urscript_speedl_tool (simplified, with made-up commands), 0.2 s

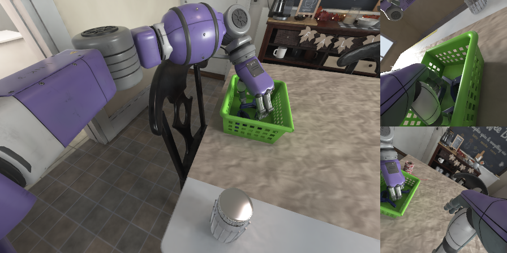R 278 101 146, 0 100 0, 53 0 85, 96, tips 15 -12 123, 21 106 124, 4 106 125, -13 107 122. L 178 289 371, 21 97 10, -47 1 88, 48, tips 15 -17 124, 24 -84 125, 7 -77 125, -10 -43 56. Camera 312, 0 70 72, 100 0 0

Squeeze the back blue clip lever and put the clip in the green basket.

right: speedl(in_tool([-0.001, 0.000, 0.000, 0.00, 0.00, 0.00]), a=5)
right: rq_move(0)
right: set_thumb([0.000, 0.000, 0.000])
right: set_index([0.000, 0.000, 0.000])
right: set_middle([0.000, 0.000, 0.000])
right: set_ring([0.000, 0.000, 0.000])
left: speedl(in_tool([0.002, -0.002, 0.017, 0.00, 0.00, 0.00]), a=5)
left: rq_move(205)
left: set_thumb([-0.013, 0.152, 0.065])
left: set_index([0.009, -0.089, 0.019])
left: set_middle([0.002, -0.074, 0.028])
left: set_ring([0.000, 0.000, 0.000])
